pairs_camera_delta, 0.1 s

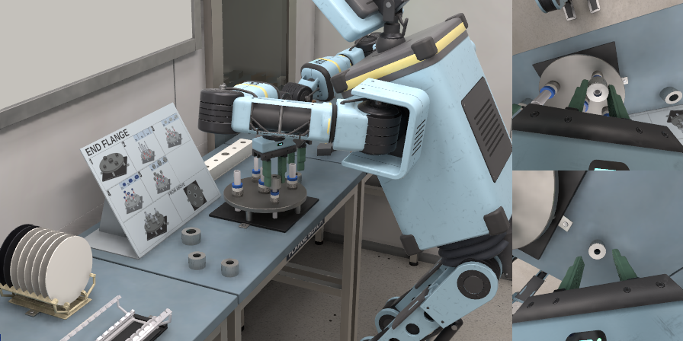R 118 -22 2314, 0 93 36, -41 -33 85, 53. L 49 24 2050, 1 93 37, -81 22 -54, 34. Base. Camera 908, -1 -93 -37

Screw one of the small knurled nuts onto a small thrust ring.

L: position x=+0 y=+11 z=+4 grip=-9 | base forward=+0 left=+0 turn_left=+0.0
